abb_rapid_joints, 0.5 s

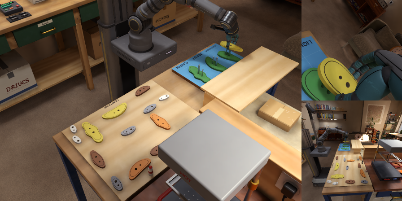R joints -17 35 1 72 38 71 -95, 495 245 96, 1 0 -100, -17 99 0, 39, tips 13 13 105, 18 66 105, 3 65 105. Torso joints 481. Base. Camera 1191 -889 916, -56 47 -69, 66 75 -2
MoveAbsJ [-16.5,35.1,0.9,72.5,38.4,71.0,-95.5], vmax, fine, tool0;
g_MoveTo 39.5;
Set_thumb [12.6,13.4,104.5];
Set_index [18.0,65.9,105.2];
Set_middle [3.5,65.0,105.2];
Set_torso [480.5];
Set_base [0.0,0.0,0.0];

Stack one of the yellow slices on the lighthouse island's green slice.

MoveAbsJ [-16.3,35.8,1.2,73.9,38.6,69.2,-96.9], vmax, fine, tool0;
g_MoveTo 24.7;
Set_thumb [14.8,32.4,100.4];
Set_index [17.4,54.4,103.2];
Set_middle [3.9,59.8,104.0];
Set_base [0.0,-0.1,0.0];
